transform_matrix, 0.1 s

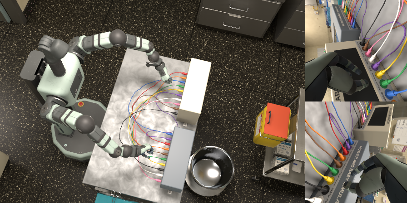R 639 -261 158, 56 -26 -79, 37 93 -4, 10, tips 14 23 105, 13 53 105, 6 37 60, -8 33 54. L 637 239 157, 56 25 -79, -38 92 2, 9, tips 14 -24 105, 13 -54 106, 6 -37 61, -8 -34 54. Base. Camera 719 -692 2026, -7 37 -92, 97 25 2
right matrix: -0.739 0.371 0.563 0.639 0.271 0.928 -0.255 -0.261 -0.617 -0.036 -0.786 0.158; gripper: 0.010; thumb: 0.014 0.023 0.105; index: 0.013 0.053 0.105; middle: 0.006 0.037 0.060; ring: -0.008 0.033 0.054
left matrix: -0.738 -0.381 0.556 0.637 -0.289 0.924 0.250 0.239 -0.610 0.024 -0.792 0.157; gripper: 0.009; thumb: 0.014 -0.024 0.105; index: 0.013 -0.054 0.106; middle: 0.006 -0.037 0.061; ring: -0.008 -0.034 0.054
base: 0.000 0.000 0.000

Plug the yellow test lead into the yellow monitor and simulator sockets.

right matrix: -0.733 0.449 0.511 0.636 0.363 0.894 -0.264 -0.256 -0.575 -0.008 -0.818 0.184; gripper: 0.009; thumb: 0.013 0.024 0.105; index: 0.013 0.054 0.105; middle: 0.006 0.036 0.062; ring: -0.008 0.034 0.055
left matrix: -0.728 -0.458 0.510 0.634 -0.372 0.889 0.267 0.243 -0.576 0.005 -0.817 0.182; index: 0.013 -0.055 0.106; ring: -0.008 -0.034 0.055
